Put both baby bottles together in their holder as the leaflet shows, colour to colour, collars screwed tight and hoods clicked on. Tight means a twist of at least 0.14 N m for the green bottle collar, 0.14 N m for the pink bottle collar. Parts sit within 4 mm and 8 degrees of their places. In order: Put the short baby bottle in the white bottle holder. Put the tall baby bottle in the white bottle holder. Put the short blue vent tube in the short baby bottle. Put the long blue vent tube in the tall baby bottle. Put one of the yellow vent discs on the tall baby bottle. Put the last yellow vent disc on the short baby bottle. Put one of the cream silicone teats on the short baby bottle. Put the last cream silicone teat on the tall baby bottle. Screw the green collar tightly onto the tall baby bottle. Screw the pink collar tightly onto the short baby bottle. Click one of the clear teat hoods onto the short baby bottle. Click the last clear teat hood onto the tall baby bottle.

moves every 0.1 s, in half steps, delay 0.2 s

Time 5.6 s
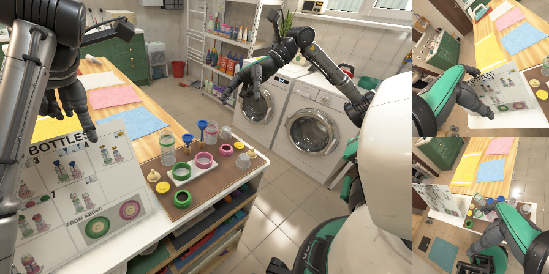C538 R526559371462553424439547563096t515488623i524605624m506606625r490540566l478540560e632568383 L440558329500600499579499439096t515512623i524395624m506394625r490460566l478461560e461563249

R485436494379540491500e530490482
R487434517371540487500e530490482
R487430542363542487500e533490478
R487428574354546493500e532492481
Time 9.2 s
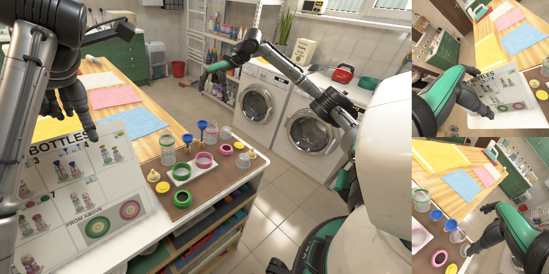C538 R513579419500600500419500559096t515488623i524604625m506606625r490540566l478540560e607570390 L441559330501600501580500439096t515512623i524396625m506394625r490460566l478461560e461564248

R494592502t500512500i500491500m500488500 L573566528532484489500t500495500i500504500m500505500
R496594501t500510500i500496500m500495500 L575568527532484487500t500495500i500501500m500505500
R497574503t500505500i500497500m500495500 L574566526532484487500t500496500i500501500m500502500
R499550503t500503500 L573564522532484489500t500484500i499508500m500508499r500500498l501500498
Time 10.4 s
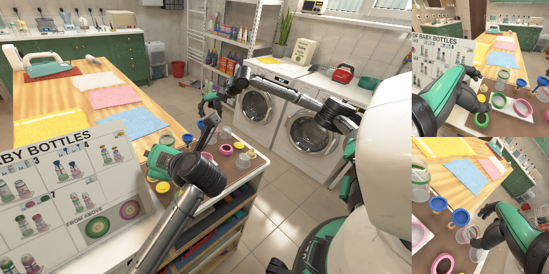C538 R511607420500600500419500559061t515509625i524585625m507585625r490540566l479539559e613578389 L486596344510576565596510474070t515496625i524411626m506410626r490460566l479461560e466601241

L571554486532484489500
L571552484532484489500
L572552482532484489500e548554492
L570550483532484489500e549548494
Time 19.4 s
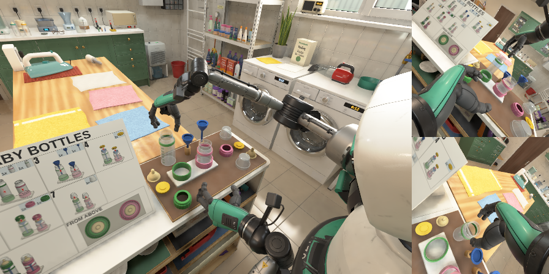C538 R473595385500600500404501528057t515510625i523582626m506583626r490540566l479539560e576576386 L518618339499534594600500501070t515496625i524411626m506410626r490460566l479461560e488627238

hold
hold
R499516503
R496534506
R497544505
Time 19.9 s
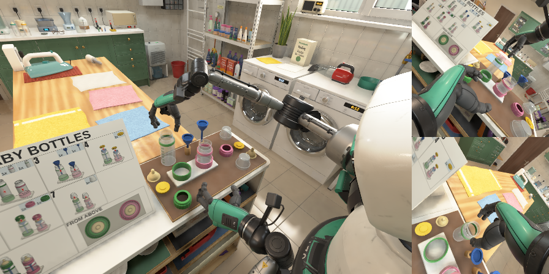C538 R473596385500600500404500528057t515510625i523582626m506583626r490540566l479539560e576576386 L518618339499534594600500501070t515496625i524411626m506410626r490460566l479461560e488627238

R499540503
R500526500
hold
hold
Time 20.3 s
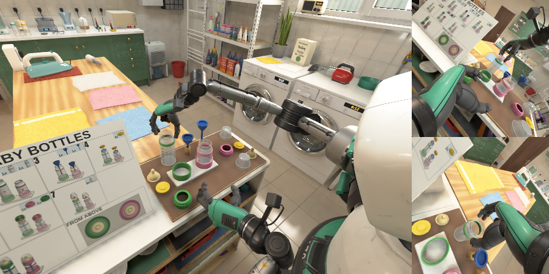C538 R472604386500600500404500528057t515510625i523582626m506583626r490540566l479539560e577579386 L518618339499535594600500501070t515496625i524411626m506410626r490460566l479461560e488627238

hold
Rt500505500i500495500m500495500
hold
Ri500495500m500495500
Rt500504500i500495500m500495500
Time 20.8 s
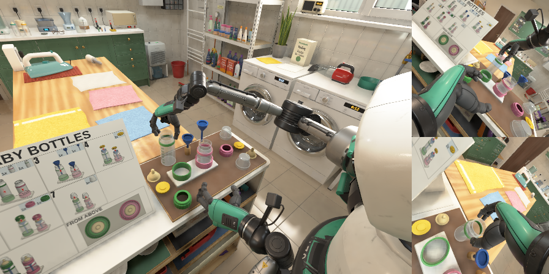C538 R472605386500600500404500528052t515513625i523580626m506580626r490540566l479539560e577580386 L518618339499534594600500501070t515496625i524411626m506410626r490460566l479461560e488627238

Rt500504500i500494500m500495500
Rt499504500i500494500m500495500
Rt499500500i500499500m500499500
Rt500508499i500497499m500497499r500500499l500500499
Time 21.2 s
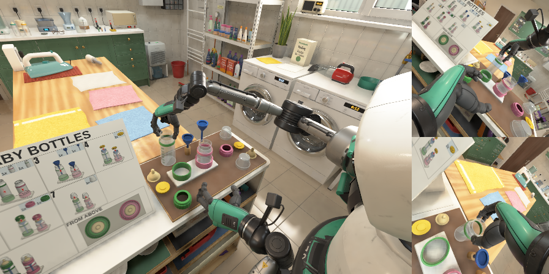C538 R472605386500600500404500528043t515516625i523574626m506574626r490540566l479539560e577580386 L518618339499534594600500501070t515496625i524411626m506410626r490460566l479461560e488627238

Rt501515497i500494498m500495498r500500497l500500497
Rt502519496i499491498m500492497l501500497
R500490500r500500497
R500474500t502518497i499490499m500491498r500500497l501501497
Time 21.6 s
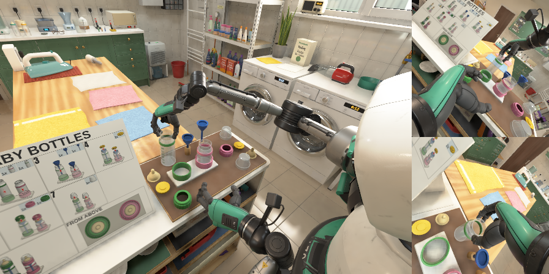C538 R472605386500600500404500528041t515518624i524574625m506573625r490540564l479539558e577580386 L518618339499534594600500501070t515496625i524411626m506410626r490460566l479461560e488627238

R504454494i499489498
R512434485t501515497i499491498m500492498r500500497l500500498e499468503
R524432471r500500497l500500498
R541446452l500500498
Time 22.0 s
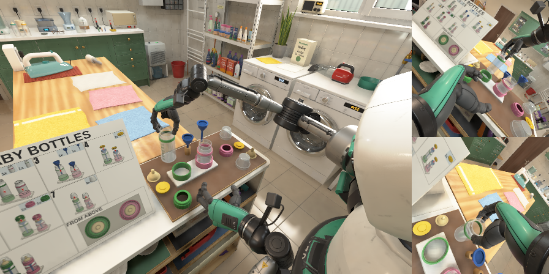C538 R473598385500600500404500528040t516518624i524573626m507573625r490540561l479540555e576578386 L518618339499534594600500501070t515496625i524411626m506410626r490460566l479461560e488627238

R553474438t501517497r500501497l500501498
R555492433t501519497i499491499m499492498
R548508442l500501499
R533516459i499490498r499501499l500501499
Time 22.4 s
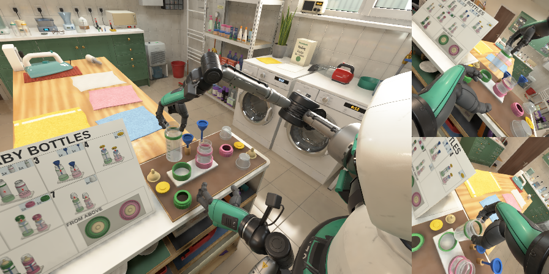C538 R481589375500600500404499529040t515517624i524573625m507573625r490541557l479540552e580574388 L518618339499534594600500501070t515496625i524411626m506410626r490460566l479461560e488627238

R518518479
R508510491
Rr500502499l500501500
hold
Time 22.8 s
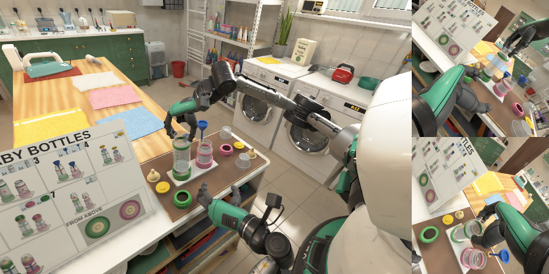C538 R488592367500600500404500529040t515518625i524573625m506573625r490542556l478541551e585576389 L518618339499534594600500501070t515496625i524411626m506410626r490460566l479461560e488627238

hold
R500498500
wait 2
R499512503
R496526506
R497536505
